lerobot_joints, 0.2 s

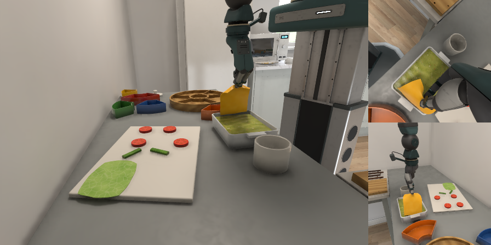R joints 0 35 140 6 -71, 325 -28 161, -21 -57 -80, 26 75 -60, 0, tips 15 44 125, 16 59 126, 7 44 66. Torso joints 865. Base. Camera 774 486 283, -42 -83 -36, -89 46 -4
{"j1.pos": 0.2, "j2.pos": 34.7, "j3.pos": 140.2, "j4.pos": 5.5, "j5.pos": -70.6, "grip.pos": 0, "thumb_x.pos": 15.4, "thumb_y.pos": 43.7, "thumb_z.pos": 125.0, "index_x.pos": 15.6, "index_y.pos": 59.2, "index_z.pos": 125.7, "middle_x.pos": 6.5, "middle_y.pos": 44.0, "middle_z.pos": 66.4, "t1.pos": 864.7, "forward.pos": 0.0, "left.pos": 0.0, "turn_left.pos": 0.0}

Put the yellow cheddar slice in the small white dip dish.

{"j1.pos": -3.5, "j2.pos": 38.7, "j3.pos": 137.8, "j4.pos": 3.8, "j5.pos": -66.8, "grip.pos": 1, "thumb_x.pos": 16.0, "thumb_y.pos": 50.4, "thumb_z.pos": 123.0, "index_x.pos": 17.2, "index_y.pos": 51.9, "index_z.pos": 123.9, "middle_x.pos": 6.4, "middle_y.pos": 43.9, "middle_z.pos": 66.2, "t1.pos": 864.7, "forward.pos": 0.0, "left.pos": 0.0, "turn_left.pos": 0.0}
